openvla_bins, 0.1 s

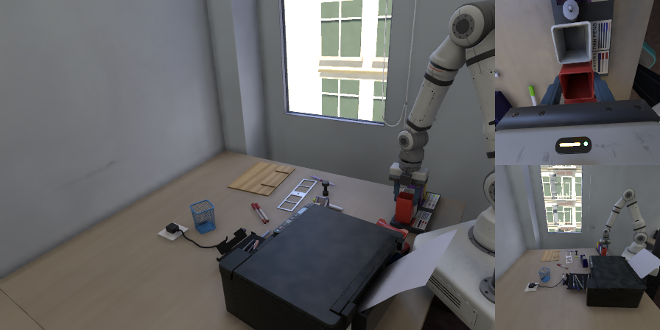R 537 117 1233, 9 90 43, 80 19 -56, 50. Base. Camera 785, -9 -90 -43

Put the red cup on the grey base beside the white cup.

128 130 129 128 128 128 106 128 128 128
